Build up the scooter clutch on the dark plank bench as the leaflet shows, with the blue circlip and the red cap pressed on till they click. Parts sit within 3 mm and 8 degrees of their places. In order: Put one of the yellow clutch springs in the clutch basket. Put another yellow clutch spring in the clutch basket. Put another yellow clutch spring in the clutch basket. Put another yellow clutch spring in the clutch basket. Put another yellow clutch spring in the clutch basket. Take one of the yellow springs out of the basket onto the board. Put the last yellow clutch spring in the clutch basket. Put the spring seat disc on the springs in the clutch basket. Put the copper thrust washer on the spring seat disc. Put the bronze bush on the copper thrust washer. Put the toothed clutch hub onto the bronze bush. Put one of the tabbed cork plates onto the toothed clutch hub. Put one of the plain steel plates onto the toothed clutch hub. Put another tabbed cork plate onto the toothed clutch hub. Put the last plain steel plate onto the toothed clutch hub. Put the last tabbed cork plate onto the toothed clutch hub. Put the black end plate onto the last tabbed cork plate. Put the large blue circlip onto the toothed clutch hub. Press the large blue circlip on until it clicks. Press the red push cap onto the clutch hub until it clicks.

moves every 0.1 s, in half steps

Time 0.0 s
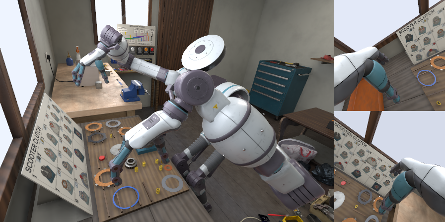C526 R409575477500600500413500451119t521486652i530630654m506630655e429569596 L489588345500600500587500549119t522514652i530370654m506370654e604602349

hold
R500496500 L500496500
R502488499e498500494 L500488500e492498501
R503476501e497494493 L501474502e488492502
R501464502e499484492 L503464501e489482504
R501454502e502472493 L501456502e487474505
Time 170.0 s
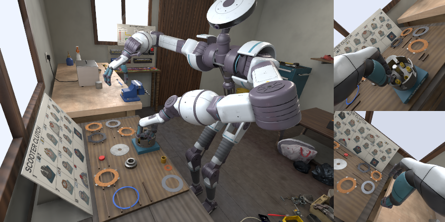C526 R428590531500600500415500447086t522505653i530611655m506612654e481530657 L482640451489599496599511506000t522454653i524430655m509446591e579545367

L498502511486500492500m500500498
L498502511486500492500t500501500i500498500m500500502
L498500507490500495500
hold
hold
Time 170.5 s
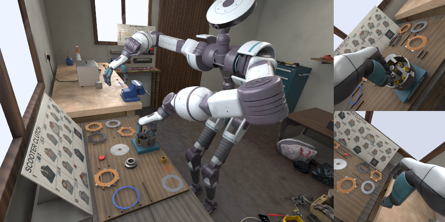C526 R427590531500600500415500447086t522505653i530611655m506612654e481530657 L481640452493599488600508506000t522455653i524429655m509446593e571544370

L500492500
L500482500500502500500
L500476500502510499500
L500476500504518499500
L497482499507524497500
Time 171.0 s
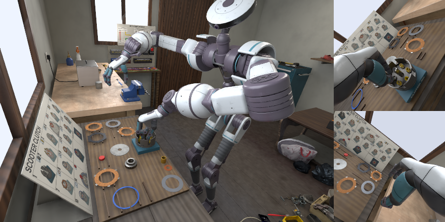C526 R427590531500600500415500447086t522505653i530611655m506612654e481530657 L481636453493599490600507497000t522455653i524429655m509446593e574540369

L494490496509528496500e524468491
L489496493509532496500e521466492
L486498492508534499500e514464497
L485500495506532500500
L487500494506528498500
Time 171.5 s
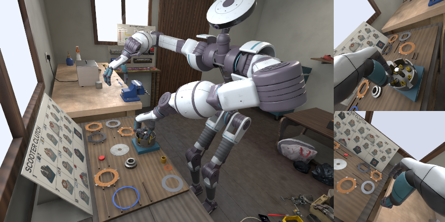C526 R427590531500600500415500447086t522505653i530611655m506612654e481530657 L479635452493600498595506471000t522455653i524429655m509446593e578532368

L493502498504518499500
hold
hold
hold
L499500498
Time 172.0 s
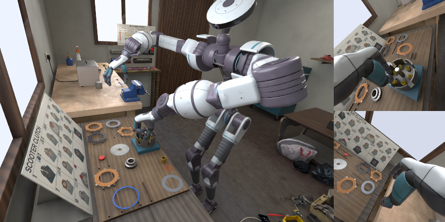C526 R427590531500600500415500447086t522505653i530611655m506612654e481530657 L478635452493600499594507466000t522455653i524429655m509446593e577529368

L499504496502500499500
L498506494504500499500
L499508496
L499506498
hold
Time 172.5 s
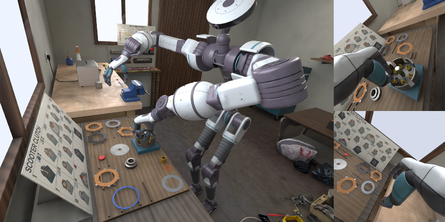C526 R427590531500600500415500447086t522505653i530611655m506612654e481530657 L478636451493600501594507466000t522455653i524429655m509446593e577530368

L500502500
L501504502
hold
L499504503
L500500500
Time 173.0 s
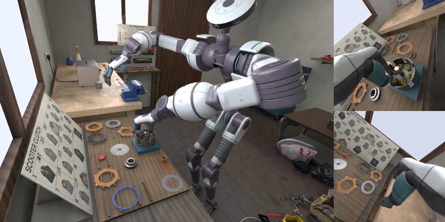C526 R428590531500600500415500447086t522505653i530611655m506612654e481530657 L477637451493600501594507466000t522455653i524429655m509446593e577531368

hold
hold
hold
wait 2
L498502501503502497500
L498502501505502496500
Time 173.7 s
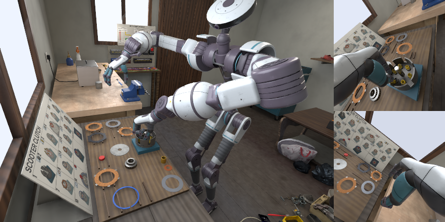C526 R428590531500600500415500447086t522505653i530611655m506612654e481530657 L478637451495600502594506465000t522455653i524429655m509446593e577530368

L498502501505500496500
L498502501506500498500
L498502501506500498500
L498502501
Lt499500501
